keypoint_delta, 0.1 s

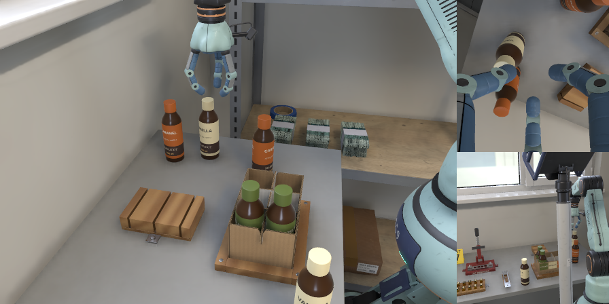R -37 335 808, 0 100 -1, -23 -1 -97, 42, tips 0 -29 147, 25 14 147, -25 15 146. Base. Camera 1399, -1 54 84, 100 1 0

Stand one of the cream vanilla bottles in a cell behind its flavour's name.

R486511532498500497500500506t500500500i500500500m500500500 B500500500
